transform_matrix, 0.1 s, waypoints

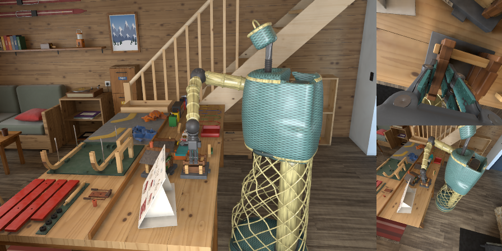R 428 287 110, 0 0 -100, 33 -94 0, 21. Base. Camera -394 1870 951, 45 -83 -32, -89 -46 -4
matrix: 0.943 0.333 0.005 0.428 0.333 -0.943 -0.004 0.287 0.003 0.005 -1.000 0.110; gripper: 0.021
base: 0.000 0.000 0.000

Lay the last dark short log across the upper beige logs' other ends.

matrix: 0.943 0.333 0.006 0.428 0.333 -0.943 -0.003 0.287 0.004 0.005 -1.000 0.100; gripper: 0.013
base: 0.000 0.000 0.001
